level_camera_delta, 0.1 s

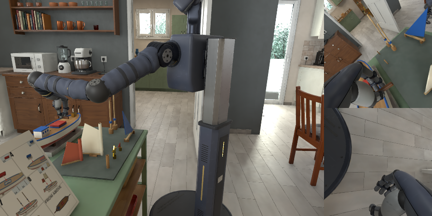R 369 870 1450, 51 81 -28, -55 56 62, 31, tips 15 24 124, 21 70 125, 4 70 125, -12 70 122, -28 73 110. L -492 342 1047, 1 100 1, -27 1 -96, 3, tips 15 -36 125, 24 -54 126, 6 -55 126, -11 -42 56, -22 -42 51. Base. Camera 1286, 0 27 96, 100 -1 0

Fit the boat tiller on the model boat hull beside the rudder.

R500500500500500500501t500500500i500500500m500500500r500501500l500500500 L489495489500480500497t501484495i498508497m500507497r500500500l501501500 B500500500
